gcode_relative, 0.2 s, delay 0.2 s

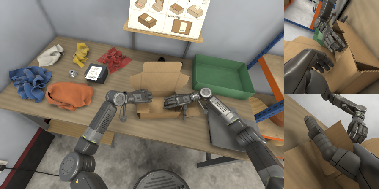R 579 -81 -11, 19 52 -83, -20 85 49, 26, tips 113 58 40, 22 106 124, 1 93 124, -13 87 121, -32 102 104. L 595 104 71, 42 -25 -87, 9 97 -23, 68, tips 15 2 124, 21 -81 125, 4 -80 125, -13 -82 122, -27 -80 109. Base. Camera 211 214 734, 54 -14 -83, -16 -99 6

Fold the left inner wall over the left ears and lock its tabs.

T1 G91 G1 X-0.3 Y-0.4 Z0.2 A0.0 B0.0 C0.0 S25.7
T1 M100 (thumb) -0.4 0.9 -1.4
T1 M100 (middle) 3.1 2.3 0.6
T2 G91 G1 X0.4 Y2.5 Z-5.5 A4.3 B-1.6 C0.3 S63.6
T2 M100 (index) 0.0 -1.4 0.1
T2 M100 (middle) 0.0 1.6 0.0
T2 M100 (ring) 0.0 3.0 0.0
T2 M100 (little) 0.0 1.7 0.0
